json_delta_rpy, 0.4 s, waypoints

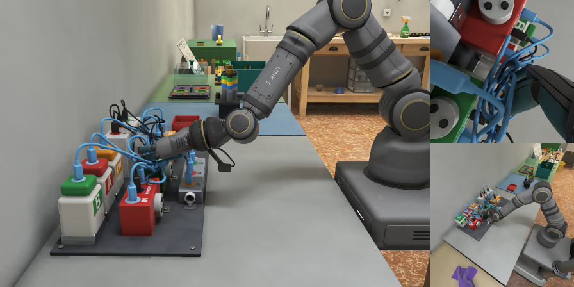R 624 43 103, 66 -64 -39, 72 69 8, 7, tips 12 28 104, 19 49 106, 3 46 105. Base. Camera 476 863 415, 0 -94 -33, -100 -1 0

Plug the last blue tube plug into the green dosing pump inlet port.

{"arm": {"position": {"x": -0.4, "y": 0.6, "z": 1.3}, "rotation": {"roll": -0.2, "pitch": -0.1, "yaw": 0.1}, "grip": 0.28, "thumb": {"thumb_x": 0.5, "thumb_y": -7.1, "thumb_z": -0.2}, "index": {"index_x": -1.0, "index_y": 8.2, "index_z": -0.4}, "middle": {"middle_x": 0.3, "middle_y": 10.6, "middle_z": -0.2}}, "base": {"forward": 0.1, "left": 0.1, "turn_left": 0.0}}
